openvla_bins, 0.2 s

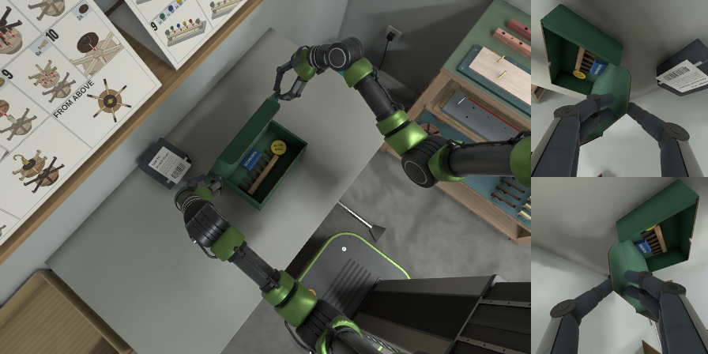R 42 -257 1084, -59 53 61, 42 85 -33, 12, tips 0 -15 144, 12 15 146, -12 15 146. L -162 5 1008, 16 -42 89, -99 -12 12, 14, tips 0 16 144, 12 -15 146, -12 -16 146. Base. Camera 1159, -1 -28 -96

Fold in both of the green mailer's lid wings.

127 129 128 128 128 128 14 128 125 130 128 130 129 128 130 129 129 128 128 128 128 128 20 128 129 129 128 128 128 128 128 128 128 128 128
